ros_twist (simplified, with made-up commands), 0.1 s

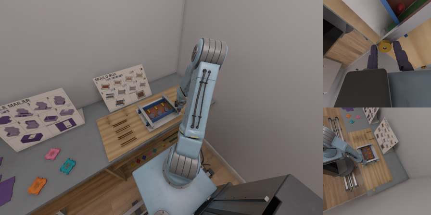R 375 -265 93, 0 0 -100, 85 -53 0, 33. Base. Head -33 49. Camera 5 142 747, 55 -36 -76, -55 -84 0

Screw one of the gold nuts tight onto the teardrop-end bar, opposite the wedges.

twist: {linear: {x: 0.002, y: -0.009, z: 0.001}, angular: {x: 0.00, y: 0.01, z: 0.59}}
gripper: {position: 0.033}
cmd_vel: {linear: {x: 0.000, y: 0.000}, angular: {z: 0.00}}
head: {pan: 0.00, tilt: 0.00}
